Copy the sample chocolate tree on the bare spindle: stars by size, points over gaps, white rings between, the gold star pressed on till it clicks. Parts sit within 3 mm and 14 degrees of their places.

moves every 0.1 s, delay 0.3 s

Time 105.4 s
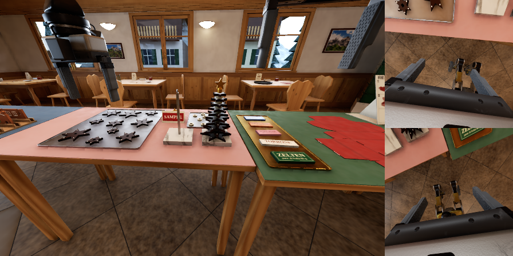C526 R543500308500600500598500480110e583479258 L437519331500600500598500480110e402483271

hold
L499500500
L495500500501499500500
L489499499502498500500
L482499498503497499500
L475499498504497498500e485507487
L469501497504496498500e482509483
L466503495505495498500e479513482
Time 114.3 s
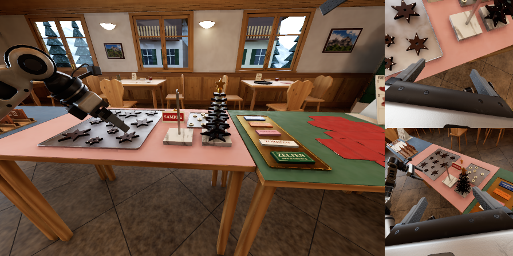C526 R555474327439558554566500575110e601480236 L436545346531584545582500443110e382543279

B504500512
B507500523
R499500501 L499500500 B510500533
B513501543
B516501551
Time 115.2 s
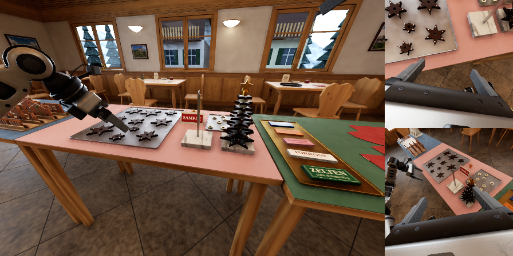C526 R555474327439558554566500575110e601480236 L436545346531584545582500443110e382543278

B523502577
B523502579
B523502579
B523502577
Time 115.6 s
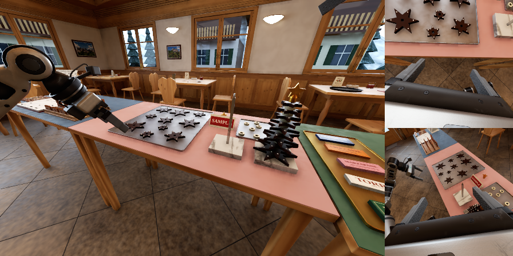C526 R555474327439558554566500575110e601480236 L436545346531584545582500443110e382543278

B523501573
B521501569
B519501563
B517501557
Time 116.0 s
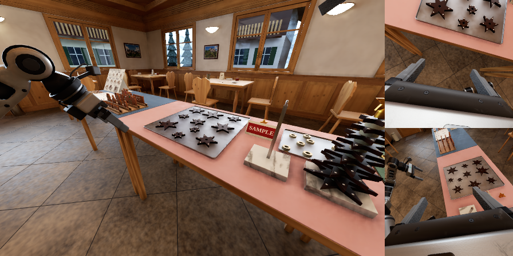C526 R555474327439558554566500575110e601480232 L436545346531584545582500443110e383543280

B515501549
B512501540
B509500531
R501500499 L501500500 B506500521
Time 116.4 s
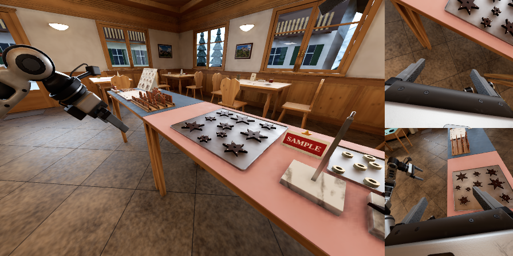C526 R555474327439558554566500575110e601480234 L436545346531584545582500443110e383543280

B503500510
L501500500 B502500499
R501499499 B504500488
B509500476
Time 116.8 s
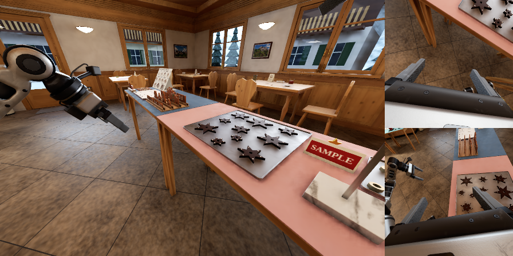C526 R555475327439558554566500575110e601480236 L436545346531584545582500443110e382543279

L501500501 B514499464
B518499454
R501501500 L502500501 B521499445
B523499437
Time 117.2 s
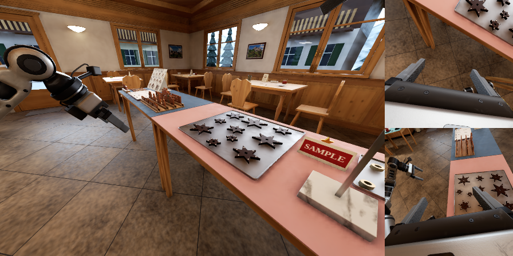C526 R555474326439558554566500575110e601480236 L436545346531584545582500443110e382543279

R501500500 B526498431
B527498427
B528498425
B528498424
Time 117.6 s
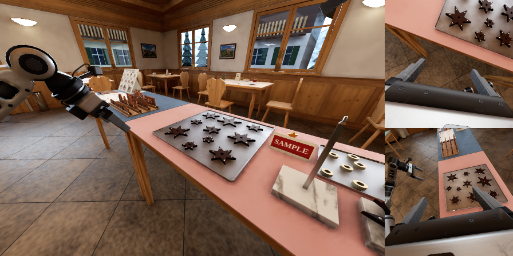C526 R556474326439558554566500575110e601480236 L437545346531584545582500443110e382544279

B528498425
R501500500500501500500 B527498428
B525499434
R500500500500500500500 B522499441
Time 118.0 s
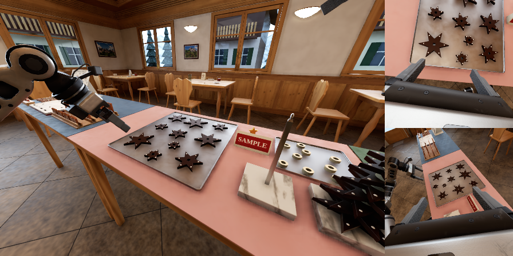C526 R556474326439558554566500575110e600480238 L437545346531584545582500443110e380543274

R499500500 B519499449
B515499458
B511500469
L499500499 B507500481
